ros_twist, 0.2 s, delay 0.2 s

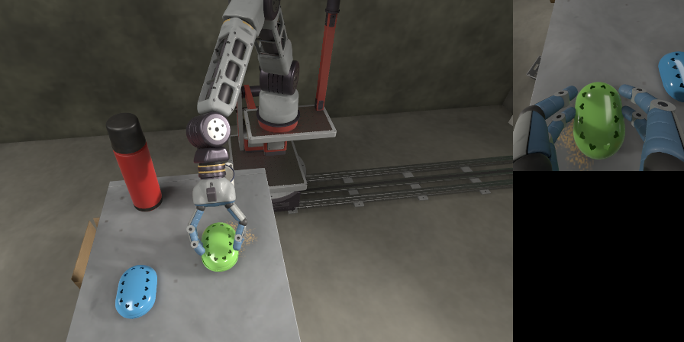R 997 -255 50, 63 0 -78, 0 -100 0, 60, tips 18 -38 146, 18 38 147, -18 43 147, -18 -43 147. Base. Camera 1449 -222 685, -73 8 -68, 12 99 -1

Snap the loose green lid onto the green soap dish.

twist: {linear: {x: 0.002, y: -0.002, z: -0.010}, angular: {x: -0.03, y: -0.19, z: -0.01}}
gripper: {position: 0.060}
thumb: {thumb_x: 0.000, thumb_y: 0.000, thumb_z: 0.000}
index: {index_x: 0.000, index_y: 0.000, index_z: 0.000}
middle: {middle_x: 0.000, middle_y: -0.005, middle_z: 0.000}
ring: {ring_x: 0.000, ring_y: 0.010, ring_z: 0.000}
cmd_vel: {linear: {x: 0.000, y: 0.000}, angular: {z: 0.00}}
